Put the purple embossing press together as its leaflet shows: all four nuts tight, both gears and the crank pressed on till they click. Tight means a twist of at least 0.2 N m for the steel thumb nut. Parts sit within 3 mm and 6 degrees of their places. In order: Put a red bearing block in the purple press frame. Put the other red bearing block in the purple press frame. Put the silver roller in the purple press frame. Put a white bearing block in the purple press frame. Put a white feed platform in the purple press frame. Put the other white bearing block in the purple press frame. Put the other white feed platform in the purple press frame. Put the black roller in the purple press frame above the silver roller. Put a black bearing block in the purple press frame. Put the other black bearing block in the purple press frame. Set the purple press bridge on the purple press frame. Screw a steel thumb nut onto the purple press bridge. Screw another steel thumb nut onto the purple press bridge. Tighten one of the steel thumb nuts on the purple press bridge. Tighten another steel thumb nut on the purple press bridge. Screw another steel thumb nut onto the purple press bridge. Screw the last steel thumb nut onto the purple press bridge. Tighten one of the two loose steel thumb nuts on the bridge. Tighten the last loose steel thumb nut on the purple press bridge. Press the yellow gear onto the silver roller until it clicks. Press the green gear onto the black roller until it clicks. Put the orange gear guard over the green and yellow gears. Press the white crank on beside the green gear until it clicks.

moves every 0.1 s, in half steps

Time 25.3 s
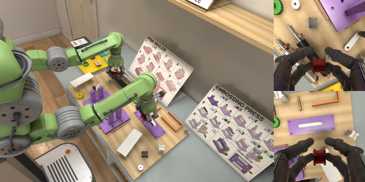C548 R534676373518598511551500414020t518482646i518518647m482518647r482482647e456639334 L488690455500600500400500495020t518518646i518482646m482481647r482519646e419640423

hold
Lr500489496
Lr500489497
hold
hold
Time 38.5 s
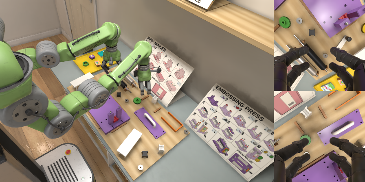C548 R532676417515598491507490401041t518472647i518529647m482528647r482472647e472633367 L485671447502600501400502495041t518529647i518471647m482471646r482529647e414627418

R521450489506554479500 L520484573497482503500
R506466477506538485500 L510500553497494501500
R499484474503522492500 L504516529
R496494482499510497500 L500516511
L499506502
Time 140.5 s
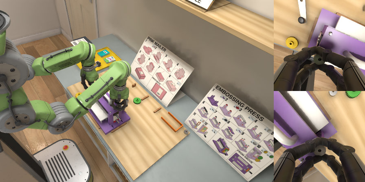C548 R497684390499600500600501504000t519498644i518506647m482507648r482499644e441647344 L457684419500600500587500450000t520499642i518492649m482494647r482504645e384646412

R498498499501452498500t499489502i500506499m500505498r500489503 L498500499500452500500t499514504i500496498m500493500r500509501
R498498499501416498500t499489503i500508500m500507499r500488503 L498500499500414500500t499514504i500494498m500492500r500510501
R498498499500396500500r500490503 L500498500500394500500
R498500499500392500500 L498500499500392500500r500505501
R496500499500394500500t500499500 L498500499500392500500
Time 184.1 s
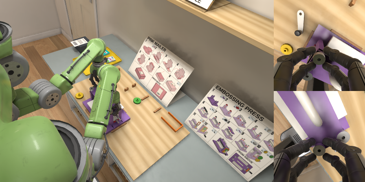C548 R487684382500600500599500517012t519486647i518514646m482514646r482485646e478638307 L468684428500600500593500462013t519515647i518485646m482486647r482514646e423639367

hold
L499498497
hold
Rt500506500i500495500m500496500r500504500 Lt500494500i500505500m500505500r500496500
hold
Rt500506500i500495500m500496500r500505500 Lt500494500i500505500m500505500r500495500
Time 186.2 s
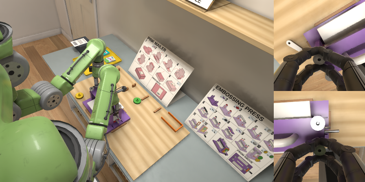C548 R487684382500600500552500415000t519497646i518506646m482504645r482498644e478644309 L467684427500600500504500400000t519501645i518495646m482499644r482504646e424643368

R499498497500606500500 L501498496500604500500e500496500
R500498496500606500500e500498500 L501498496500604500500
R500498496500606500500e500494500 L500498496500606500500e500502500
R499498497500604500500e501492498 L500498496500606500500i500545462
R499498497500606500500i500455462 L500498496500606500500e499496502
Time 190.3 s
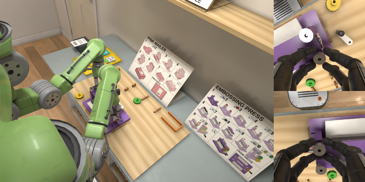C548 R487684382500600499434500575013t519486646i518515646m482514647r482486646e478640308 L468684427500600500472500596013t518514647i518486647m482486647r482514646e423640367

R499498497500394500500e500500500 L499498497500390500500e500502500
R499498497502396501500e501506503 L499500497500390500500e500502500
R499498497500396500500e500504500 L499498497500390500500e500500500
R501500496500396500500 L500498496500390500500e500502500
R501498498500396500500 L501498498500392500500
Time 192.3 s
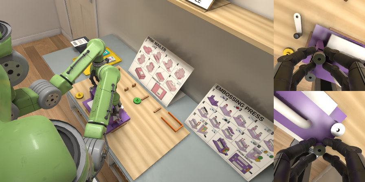C548 R487684382500600500600500491013t519486646i518515646m482514647r482486646e478638307 L467684427500600500588500453013t518515647i518486647m482486647r482514646e423640367

R499498497500418500500 L501498498
R499498497500460500500
hold
hold
Rt500502500i500498500m500497500r500502500 Lt500497500i500503500m500503500r500498500
Rt500504500i500496500m500495500r500504500 Lt500495500i500505500m500505500r500496500
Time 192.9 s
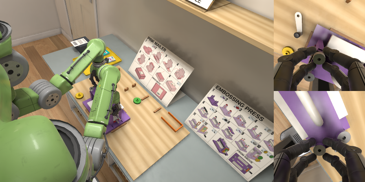C548 R487684382500600500598500518011t519487646i518514646m482513647r482487646e478636307 L468684427500600500589500454010t518513647i518487647m482487647r482513646e423640367

Ri500496500m500495500r500504500 Lt500495500i500505500m500505500r500496500
Rt500504500i500496500m500495500r500504500 Lt500495500i500505500m500506500r500495500
Rt500504500i500495500m500495500r500504500 Lt500495500i500505500m500506500r500495500
Rt500504500m500495500r500504500 Lt500495500i500505500m500505500r500495500
Rt500504500i500495500r500505500 Lt500498500i500502499m500502499r500498500
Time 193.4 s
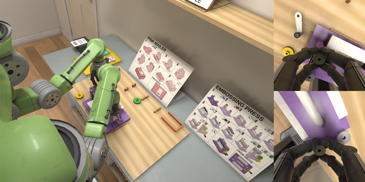C548 R487684382500600500598500518000t519493646i518508647m482507647r482492647e478636307 L468684427500600500589500454000t518506647i518492648m482493648r482508647e423640367

Rt500504498i500492497m500491496r500508497 Lt500487493i500520489m500520489r500482490
Rt499516491i500475486m500474485r500525486 Lt500475484i500536475m500536475r500466476
Rt499527483i500462473m500461472r500537473 Lt500466475i500546461m500546460r500456462
R499498497500506500500t500529480i500459468m500459467r500540468 L499496497500506500500m500545462r500457464
R499498497500542500500t500528481i500460469r500540469 L499496497500544500500t500473481i500539470m500539470r500462472
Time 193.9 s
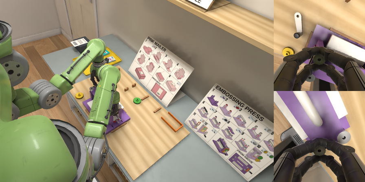C548 R487684382500600500599500512000t519497645i518503645m482503645r482497644e478636307 L468684427500600500586500449000t519503645i518496645m482496645r482504645e423640367

R499498497500582500500t500521487i500468478m500467477r500531479 L499496497500586500500t500477486i500534477m500534477r500468479
R499498497500602500500t499523486i500467476m500465475r500533477e501498498 L500498496501606498500t499477485i500534476m500535475r500468478
R499498497500604500500t499526482i500463471m500461469r500537472 L499498497501608498500t499473482i500538471m500539470r500464473
R499498497500604500500t499528479i500460466m500457463r500540467 L501498498500608500500t499471479i500541466m500542464r500461469e503506503
R499498497501606498500t499530478i500458464m500456461r500542465 L501498498500610500500t499470478i500543463m500544461r500460466e501494503
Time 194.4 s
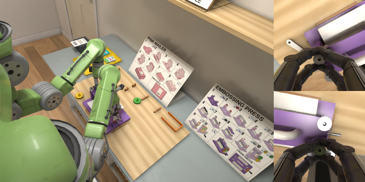C548 R487684382500600500569500428000t519497645i518504645m482504646r482496645e478638307 L468684427500600500507500400000t519502645i518496646m482496646r482503644e424643368

R500498496501606498500 L500498496500610500500i500543463
R499498497500604500500 L499498497500610500500e502496501
R499498497500604500500r500540466 L501498498500610500500i500544462
R500498496500604500500 L501498498500610500500e501496503
R499498497500604500500e502504501 L501498498500610500500
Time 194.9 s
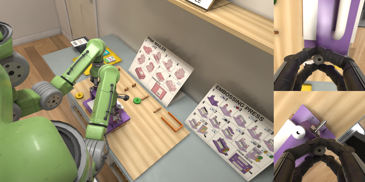C548 R487684382500600500480500402000t519497645i518504645m482504646r482497644e478644308 L467684427500600500419500442000t519501644i518495646m482495647r482503644e424643367

R499498497500604500500 L500498496500610500500m500545460e502496501
R500500496500604500500e501500503 L501498496500610500500i500545461e500492500
R500500496500604500500i500457463 L501498496500610500500
R500498496500604500500e499500502 L501498496500610500500e502506501
R499498497500606500500e500498500 L501498496500610500500i500546460e500502500
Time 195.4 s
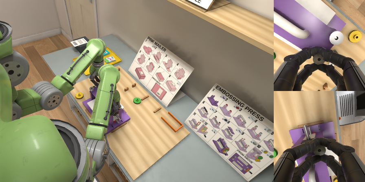C548 R487684382500600500408500461000t519497645i518505646m482504646r482498644e478644309 L467684428500600500408500539000t519501644i518494647m482495647r482503644e424643368

R499498497500606500500e500496500 L501498496500610500500e500500500
R499498497500604500500e500498500 L500498496500608500500e500502500
R499500497500604500500i500456462m500455460 L500498496500610500500i500547459e500498500
R499498497500604500500e500500500 L500498496500610500500
R499498497500606500500e501496498 L500498496500610500500e500502500
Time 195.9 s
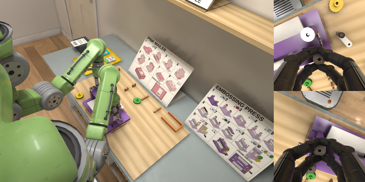C548 R487684382500600499411500546000t519497645i518505646m482505647r482498644e478644309 L468684428500600500474500597000t519501644i518493647m482495647r482503644e424643368

R499498497500606500500e500498500 L500498496500610500500e500500500
R499498497500606500500e500502500 L500498496500610500500e500498500
R499498497502604501500e500500500 L500498496500610500500e500496500
R499498497502604501500e501500498 L500498496500610500500e498496499
R499498497500606500500 L500498496500610500500
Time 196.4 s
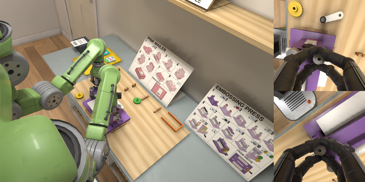C548 R487684382499600500498500600000t519497645i518505646m482506648r482499644e478644308 L468684427499600500576501565000t519501644i518493647m482495647r482503644e424643368

R499498497500606500500e500502504 L500498496500610500500
R499498497500604500500 L499498497500602500500
R499498497500604500500 L499498497501564498500
R501498498500598500500 L499498497500524500500
R501498498501562498500 L499498497500504500500t499473481i500545463m500543464r500462470
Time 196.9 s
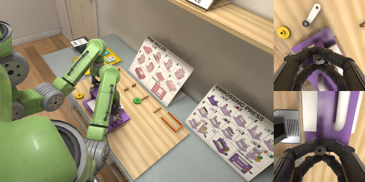C548 R487684382499600500574501567000t519497645i518505646m482506648r482499643e478647309 L468684427500600500599500512000t519501644i518493647m482495647r482503644e424646368

Lt499478486i500539472m500537472r500468478
Lt499480487i500537474m500536474r500470480
hold
Rt500528480i500459466m500456463r500536471 Li500537474m500536475
R499498497500498500500t500520487i500468477m500465474r500527481 L499498497500496500500t499487492i500528482m500527483r500478487
R499498497500488500500t500503497i500489493m500488491r500506496 L499498497500488500500t499501499i500509494m500507494r500496498
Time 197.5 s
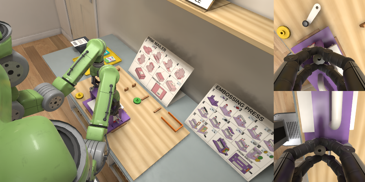C548 R487684382500600500580500560000t519497645i518505646m482507648r482498644e478648310 L468684427500600500599500513000t519501644i518494647m482494647r482503644e424646368

R501498498500450500500t499491501i500507499m500505498r500489502 L499498497500452500500t499512502i500493499m500493499r500509502
R499498497500412500500t499490501i500509500m500507499r500488503 L499498497500414500500t499512502i500492499m500492499r500511502
R499498497500394500500t499489503i500511503 L500498496500394500500t500511502i500489501m500494500
R500498496500390500500r500494502 L500498496502392501500t500504501i500493501r500506501
R500500496500390500500t500499501i500502501r500498501 L501498496502392501500i500498501
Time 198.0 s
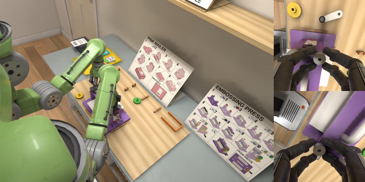C548 R487684382500600500517500599013t518485647i518514647m482513646r482486646e478644309 L467684427500600500565500576013t518515646i518486646m482486646r482514646e424642367

R501500498500390500500e503492499 L501498498500392500500e500490500
R501500498500390500500 L499498497500392500500r500499500e499500502
R499498497500390500500e501490498 L501498498500392500500r500499500e502502501
R499498497500390500500 L501498498500392500500
R499500497500390500500e500496500 L499500497500392500500e500498500
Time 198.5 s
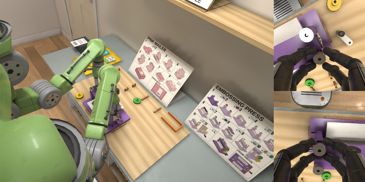C548 R487684382500600499425500566013t518485647i518515647m482514646r482486647e478641308 L468684427500600500470500595013t518515646i518485647m482486646r482514646e423640367

R501498498500390500500e500500500 L499498497500390500500e500506500
R499498497500390500500 L499498497500390500500e502506501
R501498498500390500500e501490498 L501496498500392500500e500500500
R499500497500390500500e500500500 L499498497500392500500e500500500
R499500497500390500500e499506502 L500500496500392500500e500502500
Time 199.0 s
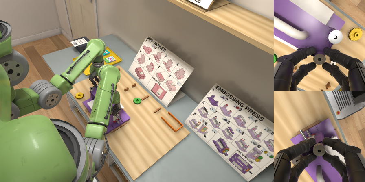C548 R487684382500600499405500470013t518485647i518515647m482514646r482486647e478640308 L468684427500600500403500525013t518515646i518486647m482486646r482514646e423640367

R499498497500390500500e499504502 L499498497500392500500e502502501
R500498496500390500500 L501498498500392500500
R500498496502390501500 L501498498500392500500e502498501
R499498497502390501500e500492494 L500498496500392500500e502504501
R501498498500390500500e500500500 L499498497500390500500e500504500
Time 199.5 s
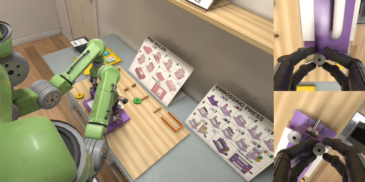C548 R487684382500600500476500403013t518485647i518515647m482514646r482486647e478639307 L468684427500600500427500432013t518515646i518486647m482486646r482514646e423640367

R501498498500390500500e503502503 L499498497500390500500e500500500
R501498498500390500500 L499498497500392500500e502500501
R499498497500388500500e501490498 L499498497500392500500e502502501
R499500497502388501500e500500500 L501498498502392501500e502500501
R500502496502390501500e501508498 L500500496502392501500e502500501
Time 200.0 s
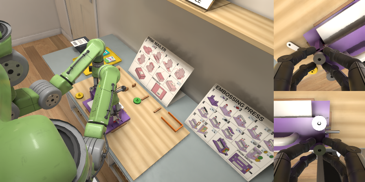C548 R487684382500600500571500430013t518485647i518515647m482514646r482486647e478638307 L468684428500600500519500402013t518515646i518486647m482486646r482514646e423640367

R501498496500392500500e501506498 L500498496500392500500e500498500
R499498497500390500500e501504503 L499498497500390500500e500496500
R499498497500396500500e501504503 L501498498500398500500e501498503
R499498497500434500500 L501498498500436500500
L499498497500476500500
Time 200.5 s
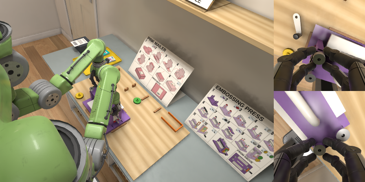C548 R487684382500600500600500510013t518485647i518515647m482514646r482486647e478639307 L468684427500600499587500451013t518515646i518486647m482486646r482514646e423640367

R501498498502496501500
hold
hold
Rt500504500i500496500m500498501r500504500 Lt500497500i500503500m500502500r500498500
Rt500506500i500494500m500495501r500506500 Lt500495500i500505500m500504500r500496500
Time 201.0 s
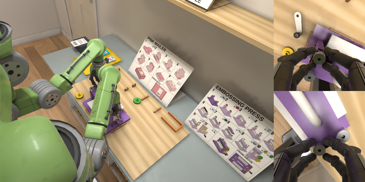C548 R487684382500600500599500512011t518486647i518514647m482514647r482486647e478639307 L468684427500600499588500453012t518514646i518486647m482486646r482514646e423639367

Rt500506500i500494500m500495500r500506500 Lt500495500i500505500m500505500r500496500
Rt500506499i500494499m500493499r500506499 Lt500495500i500506500m500505500r500495500
Rt500502499i500498499m500497499r500502499 Lt500495500i500506500m500505500r500495500
Rt500514493i500480490m500479490r500520490 Lt500495500i500505500m500505500r500495500
Rt500526484i500464475m500464475r500536475 Lt500499500i500503499m500501500r500499500
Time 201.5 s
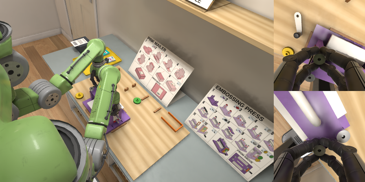C548 R487684382500600500599500512000t518494646i518506646m482506646r482494646e478639307 L468684427500600500588500453000t518507647i518493648m482493647r482507647e423639367

Rt500533477i500456463m500456463r500544463 Lt500487493i500521489m500519490r500481490
Lt500477485i500534477m500532478r500468478
Rt500531477m500458464 Lt500474484i500536475m500535476r500466476
R499498497500508500500i500459466m500459465r500541466 L501496496502508501500t500476485r500467477
R499498497500544500500t500528480i500461469m500461468r500539469e499496502 L501496496502542501500r500467478
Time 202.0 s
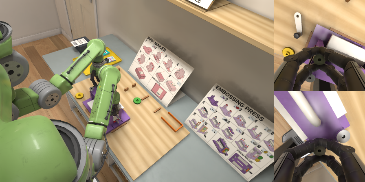C548 R487684382500600500599500511000t519497645i518503644m482504645r482497644e478639307 L467684427500600500588500452000t519504645i518495646m482495645r482505645e423640367

R499498497500584500500t500526482i500464472m500463472r500536472 L501496496500580500500m500533478
R499498497500602500500t500523485i500467477m500467476r500533477 L501496498500600500500t499474483i500539471m500537473r500463473
R499498497500606500500t499526482i500464472m500462471r500537472 L499496497501604498500t499471480i500542466m500540468r500460469
R499498497500606500500t499529479i500461468m500459466r500540467 L500496496500604500500t499468477i500545461m500543464r500457464e499500502
R499498497500608500500t499530478i500460466m500458464r500540466 L499498497500606500500
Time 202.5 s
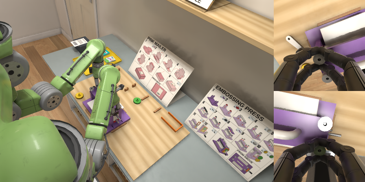C548 R487684382500600500577500436000t519496645i518503644m482504645r482498644e478642308 L468684427500600500529500404000t519504645i518495646m482496645r482505645e423643367

R499498497500608500500 L499498497500604500500
R500498496500608500500e501504503 L499496497500604500500t500469477e501498503
R500498496500608500500 L501498496500604500500
R499498497500606500500 L500498496500604500500e501494503
R499498497500606500500 L500498496500604500500m500541465r500459465
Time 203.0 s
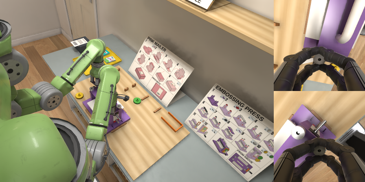C548 R487685382500600500488500401000t519496645i518501644m482504645r482499644e478646309 L468684428500600500438501422000t519503645i518495646m482497645r482504644e424643367

R499498497500606500500 L500498496500604500500e501496503
R499498497500606500500 L501498498500604500500t499472479
R499498497500608500500 L501498496500604500500e503498503
R499498497500608500500m500457463 L500498496500604500500
R499498497500606500500 L500498496500604500500e502496501
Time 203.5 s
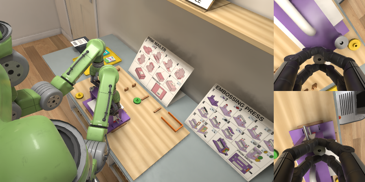C548 R487684382500600500407500464000t519495646i518502644m482506646r482499644e478650310 L468684428500600500401500515000t520502644i518494647m482498645r482503644e424643368

R501498498499606502500 L500498496500606500500
R499498497499608502500 L500498496500606500500e502498501
R499498497500608500500t500533476m500455462 L500498496500604500500i500546460
R501498498500606500500t500532478i500463470m500457465r500536471 L500498496502602501500
R501498496500608500500m500456464r500537470 L500498496502604501500t499475482m500541464
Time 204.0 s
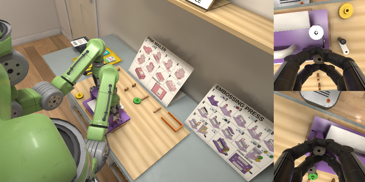C548 R487685382500600500419500558000t519494646i518500643m482505646r482500643e478650310 L468684428500600500457500590000t520498642i518494647m482497645r482504645e424644368

R501498496500600500500t499532477i500463469m500457463r500537468 L500498496500604500500
R499498497500564500500t499531478i500466472m500459466r500535471 L499500497500604500500
R499498497500524500500t499529481i500468476m500461470r500532475 L499500497500596500500
Rt500532477i500465471m500457465r500536470 L499498497500562500500i500547459
Rt500534476i500463469m500455462r500537469
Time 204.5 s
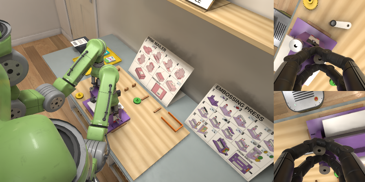C548 R487684382500600500455500589000t519493647i518500643m482507647r482500643e478650311 L468684427500600499538501592000t520498642i518492648m482498645r482504644e425648369

Li500548458
Rm500454461
Ri500464470m500455462 Lt498477483i500548459m500540465r500459466
Rt499524484i500475482m500465475r500525482 Lt499487491i500537473m500529478r500470479
Rt499502496i500501498m500492493r500499498 Lt499508501i500509491m500503495r500497496
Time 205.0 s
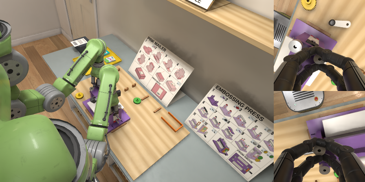C548 R487684382500600500455500589000t519491647i518500642m482509647r482500642e478650311 L468684427500600500539500592000t520498641i518492648m482496645r482503644e425648369

Rt499487500i500521504m500513499r500479504 Lt499524505i500487498m500482501r500518502
Rt500486500i500524505m500514500r500476505 Lt499524505i500485499m500480502r500520503
Ri500524506m500513501r500478505 Li500485501m500479504r500521504
Ri500512502 Li500492501m500490502r500510502
Ri500504500r500496500 Lm500497500r500503500
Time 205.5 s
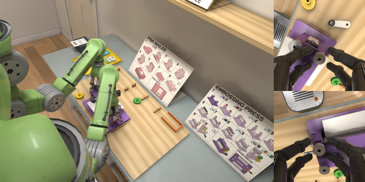C548 R486684382500600500455500589031t519477646i518524647m482523647r482477647e478650311 L468684428500600500539500592029t519523646i518478646m482476647r482524647e425648369

Ri500500499r500499500
R501494496i500499500 L500494496m500501500
R501488496500494500500 L500490496500494500500i500497500
R499490497500458500500 L500492496500464500500i500498500
R499496497500420500500 L499496497500430500500i500499500
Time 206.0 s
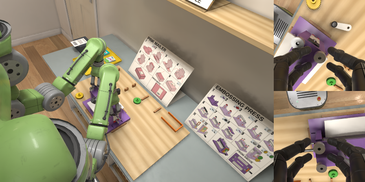C548 R487683382500600500437500578031t519477646i518524647m482524647r482476647e478648310 L468683427500600499522501598032t519523646i518476646m482476647r482524646e425646369

R499500497500402500500 L501498498500414500500i500501500
R499500497500400500500 L501498498500410500500
R499498497500398500500 L501496498502410501500
R500498496502398501500 L499498497502410501500
R501498498502400501500 L499498497500412500500
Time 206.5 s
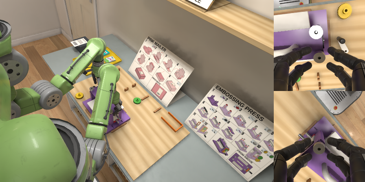C548 R487683382500600500400500496031t519477646i518524647m482524647r482476647e478644309 L468683427500600500442500582031t519523646i518477646m482477647r482524646e424641368

R501500498500400500500 L500498496500410500500
R499498497500398500500 L499498497500410500500e499490497
R500498496500398500500 L501500498500418500500
R501498498503398499500 L504500508501448498500
R501500498502400501500 L504504512500480500500
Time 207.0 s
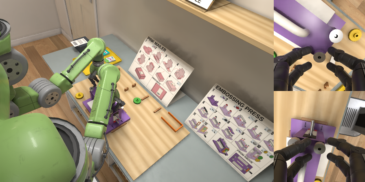C548 R487683382500600500445500416031t519477646i518524647m482524647r482476647e478639308 L468683429500600500405500530031t519523646i518477646m482477647r482524646e424638367

R500500496500400500500 L506502517
R499498497500400500500 L505504517
R499498497500398500500 L503502510
R499498497500398500500 Le503512503
R500498496502400501500
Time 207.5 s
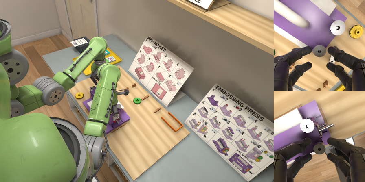C548 R487683382500600499535499406031t519477646i518524647m482524647r482476647e478634307 L469684432500600499404500530031t519523646i518477646m482477647r482524646e425639371

R500498496502398501500e501496496
R501498496500400500500
R499500497500406500500e500502500
R495502492502440501500
R492504482
